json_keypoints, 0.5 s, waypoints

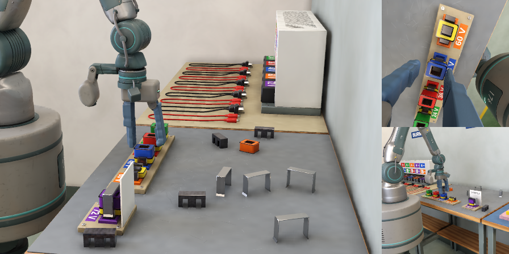R 336 -181 70, 1 -1 -100, -92 40 -1, 54. Camera 152 -1392 481, 25 92 -29, 97 -26 0
{"arm": {"points": [335.7, -180.1, 189.6, 370.5, -195.5, 69.9, 302.5, -166.2, 69.3]}}

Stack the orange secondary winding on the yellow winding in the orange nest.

{"arm": {"points": [435.0, -156.9, 214.1, 468.0, -176.8, 94.2, 403.0, -137.1, 93.9]}}
